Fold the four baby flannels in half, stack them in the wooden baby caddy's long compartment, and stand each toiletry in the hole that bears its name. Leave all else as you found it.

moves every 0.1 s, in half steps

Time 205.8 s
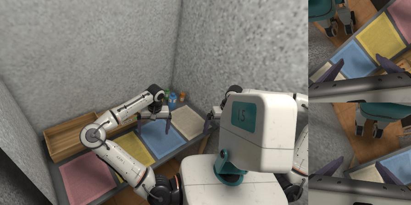C542 R592685398500600500400500496128e651601355 L507685396500600500400500496128e450630348

hold
L497502499500502500500
L495502498500504500494
L489506496500508500500
L484510494500514500493
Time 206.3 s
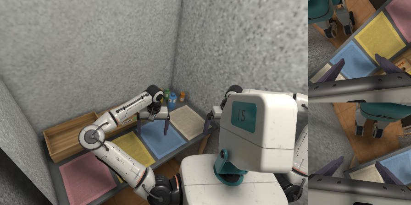C542 R592685398500600500400500496128e651601355 L505686396500600500400500500115e449631347

L479514492500518500500
L474516491500522500491
L470518491500526500500
L465520489500530500491
L461522486500532500500
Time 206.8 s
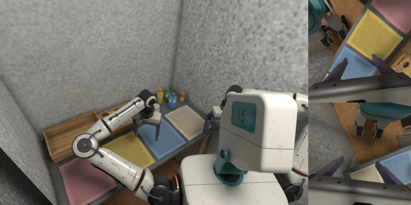C542 R592685398500600500400500496128e651601355 L497691393501600500403501525097e444639343

L461522486500532500490
L460524487501534502500
L457524486501536502491
L459524485498536501500
L460524487498534501491
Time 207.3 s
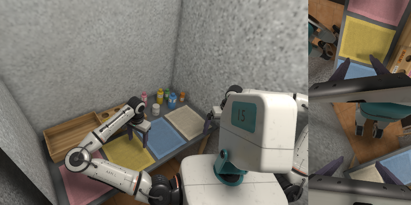C542 R592685398500600500400500496128e651601355 L485697389501600500417501555069e438649336

L461524486501532502500
L463522485500532500493
L464520487500530500500
L467518490501526502496
L474516491501522502500
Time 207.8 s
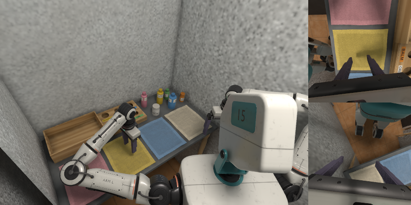C542 R592685398500600500400500496128e651601355 L476703386500600500435500576058e434658328

L477514492500520500500
L482510495500516500500
L489506496500508500500
L495502498498504501500
L497502499498502501497
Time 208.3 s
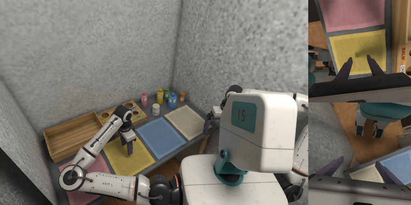C542 R592685398500600500400500496128e651601355 L472705385500600500443500583058e434661325

hold
L500500500500500500497
L500500500500500500497
hold
hold
L500506500
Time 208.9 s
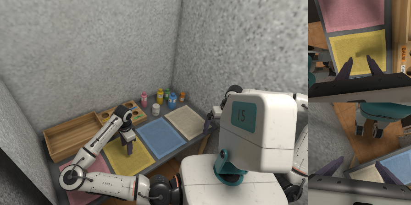C542 R592685398500600500400500496128e651601355 L472705385500600500444500583055e434661325

L500512500
L500522500
L498528501503500501500
L499530503
L500530500
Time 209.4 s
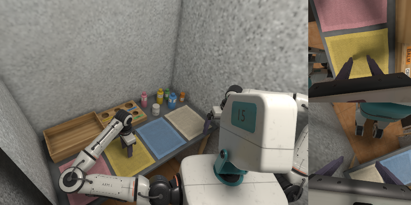C542 R592685398500600500400500496128e651601355 L472712385500600501444499583055e433663323

L500524500
L498516501
hold
L500502500
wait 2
L500502500
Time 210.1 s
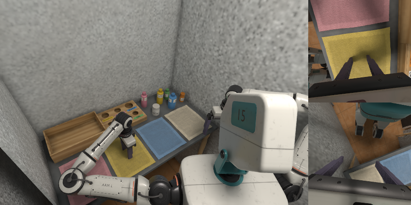C542 R592685398500600500400500496128e651601355 L472715385500600501444499583055e433664322

L500504500
L500506500
L500506500
L500504500
L500504500
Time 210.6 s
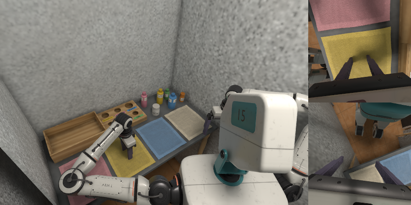C542 R592685398500600500400500496128e651601355 L472716385500600501444499583055e433665322

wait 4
L500504500
hold
hold
hold
L500504500500500500496
hold
hold
hold
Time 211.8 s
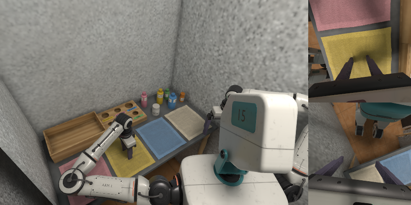C542 R592685398500600500400500496128e651601355 L472717385500600500444500583051e433665322

L500504500500500500494
hold
L500504500500500500495
hold
L498504501500498500494
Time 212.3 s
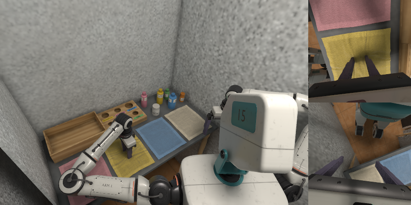C542 R592685398500600500400500496128e651601355 L472717385500600500444500583041e433665322

hold
L500506500500500500495
hold
L500504500500500500497
hold
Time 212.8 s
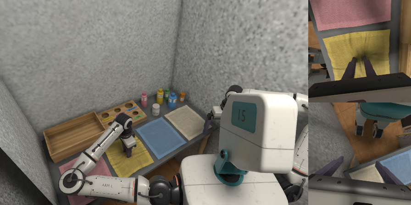C542 R592685398500600500400500496128e651601355 L472717385500600500443500582029e433665322

L499504503500500500496
hold
L498504501500500500495
hold
L500506500500500500494
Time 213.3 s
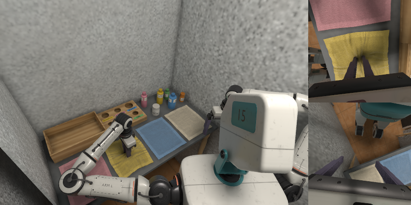C542 R592685398500600500400500496128e651601355 L472717385500600500443500582021e433665322

hold
L500504500500500500494
hold
L500504500500500500497
hold
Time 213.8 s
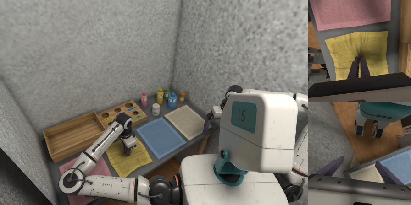C542 R592685398500600500400500496128e651601355 L472717385500600500443500582008e433665322

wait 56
L500498500
L500494500
L498484501
L500472500
L500466500
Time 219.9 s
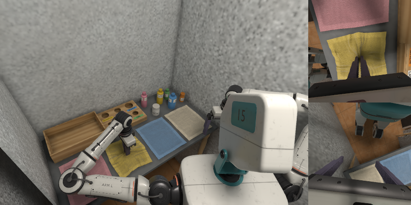C542 R592685398500600500400500496128e651601355 L472713385500600500443500582008e433664323

L500462500
L500462500
L500462500
L500466500
L500470500
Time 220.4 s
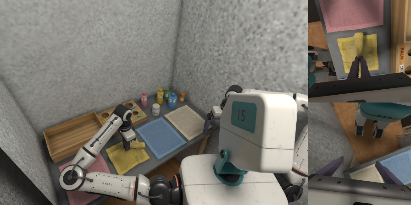C542 R592685398500600500400500496128e651601355 L472703385500600500443500582008e434661325

L500478500
L500486500
L500494500
L500498500
hold
hold
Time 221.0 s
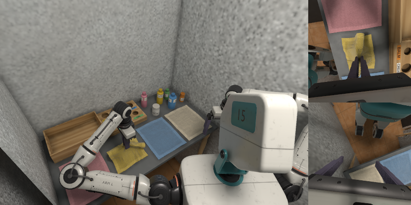C542 R592685398500600500400500496128e651601355 L472699385500600500443500582008e434660326

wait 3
L500496500
L500490500
L500482500
L500474500
L500466500
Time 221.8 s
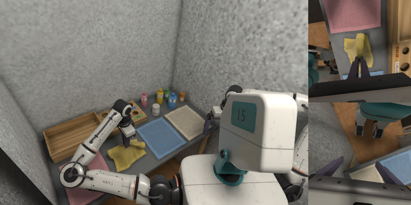C542 R592685398500600500400500496128e651601355 L472696385500600500443500582008e434658327

L500462500
L501460502e506474508
L500460500e507466501
L500460500e507464497
L500462500e507466497
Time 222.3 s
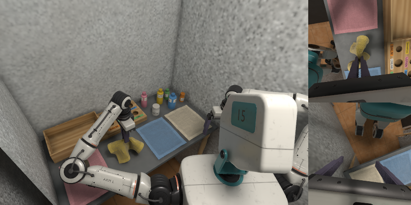C542 R592685398500600500400500496128e651602355 L472685385500600500443500582008e436651328

L500466500e509464496
L500472500e508470494
L500480500e506480498
L500486500e504488498
hold
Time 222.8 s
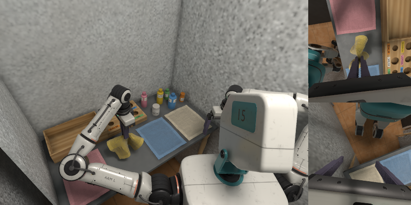C542 R592685398500600500400500496128e651601355 L472678385500600500443500582008e438644327

L500498500
hold
hold
hold
hold
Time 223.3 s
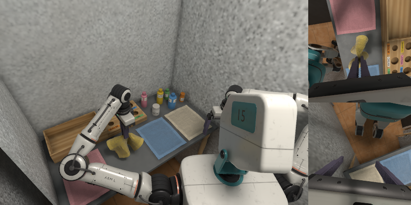C542 R592685398500600500400500496128e651601355 L472677385500600500443500582008e438644327

hold
hold
hold
hold
hold
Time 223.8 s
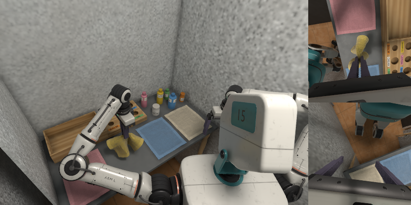C542 R592685398500600500400500496128e651601355 L472678385500600500443500582008e438644327

hold
hold
hold
hold
hold
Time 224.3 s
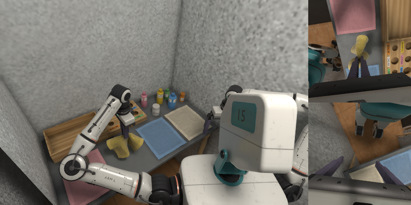C542 R592685398500600500400500496128e651601355 L472678385500600500443500582008e438644327

hold
hold
hold
hold
hold
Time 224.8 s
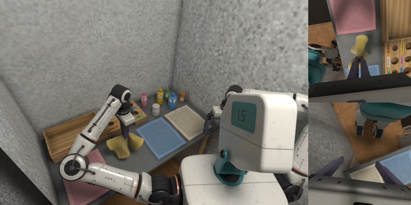C542 R592685398500600500400500496128e651601355 L472678385500600500443500582008e438644327

hold
hold
hold
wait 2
L493500499
L483502496e497502488
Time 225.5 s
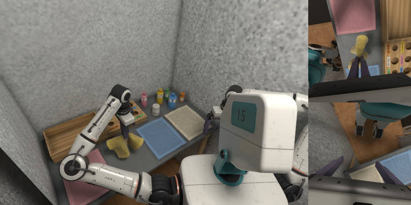C542 R592685398500600500400500496128e651601355 L471678385500600500443500582008e437644327

L469502494e496502476
L461502491e497502473
L473502494e498500481
hold
L498500501
